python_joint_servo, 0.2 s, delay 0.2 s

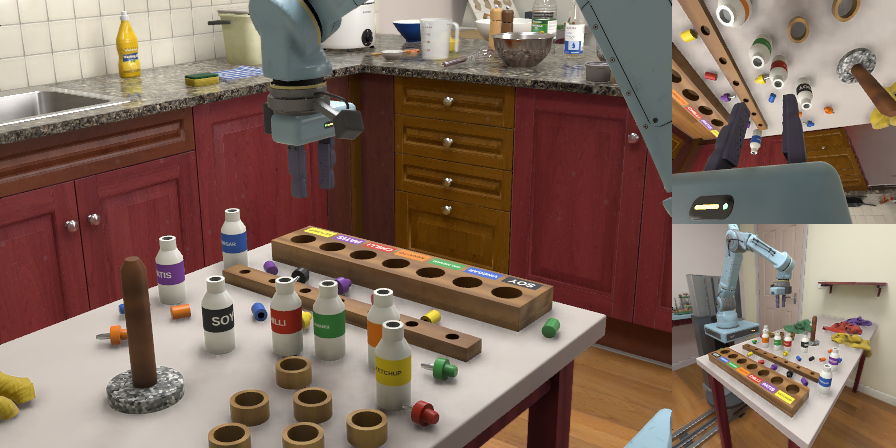R joints 5 25 12 94 -26 73 -12, 564 32 239, -1 0 -100, 0 100 0, 36. Torso joints 528. Camera -103 737 506, 63 -71 -31, -76 -65 -3
arm.servo_j([0.086, 0.435, 0.209, 1.643, -0.452, 1.271, -0.204])
arm.gripper.move(0.036)
torso.move(0.528)

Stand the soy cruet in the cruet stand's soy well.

arm.servo_j([0.015, 0.690, 0.185, 1.376, -0.493, 1.278, -0.164])
